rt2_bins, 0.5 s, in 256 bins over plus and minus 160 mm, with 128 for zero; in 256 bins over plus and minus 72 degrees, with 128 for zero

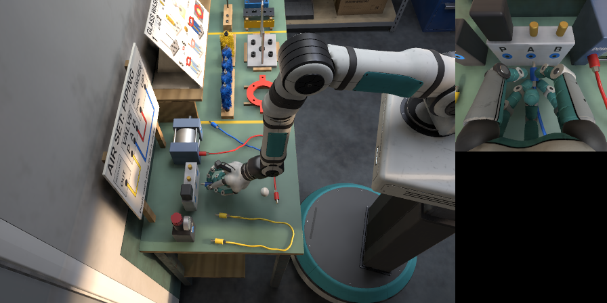R 609 184 58, 73 19 -65, -36 -70 -61, 27, tips 0 -24 146, 23 -8 147, 12 15 150, 13 -17 93, -5 -1 146. Base. Camera 355 636 1150, 20 -47 -86, -96 -29 -6

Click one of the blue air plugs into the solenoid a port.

0 137 134 128 126 134 127 237 128 128 128 128 128 128 128 128 128 128 128 128 128 128 128 128 128 128
